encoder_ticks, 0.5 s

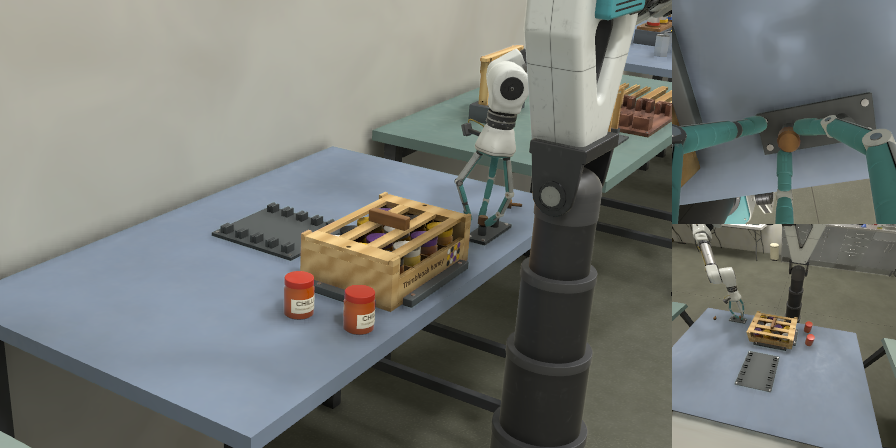R joints 47 82 -85 113 -114 53 -12, 330 -357 48, 9 6 -99, -64 -76 -10, 29, tips 0 -25 199, 15 8 201, -16 10 201. Torso joints 482. Base. Camera -561 1389 800, 55 -75 -37, -80 -60 3
2587,2975,1083,3333,757,2650,1913,29,0,-25,199,15,8,201,-16,10,201,482,0,0,2048

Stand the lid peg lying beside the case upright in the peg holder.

2574,2983,1076,3306,793,2617,1868,27,0,-21,199,15,9,200,-17,12,201,482,0,0,2048
